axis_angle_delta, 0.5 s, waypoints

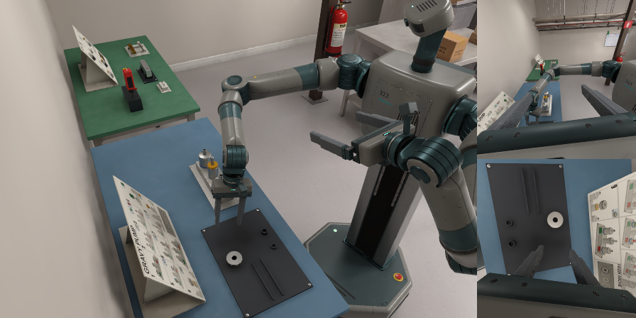R 697 -219 108, 20 7 -98, 85 -50 14, 67. L 547 37 577, -24 -92 -31, -97 22 9, 128. Base. Camera 1185 405 1076, -50 -57 -65, -75 66 -1

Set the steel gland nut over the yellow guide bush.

right position: 4.4 8.6 -5.7; rotation: -0.29 0.62 0.73 18.1; gripper: 7.0
left position: 0.0 0.1 0.0; rotation: -0.88 -0.47 -0.05 0.1
base: 0.0 0.0 0.0
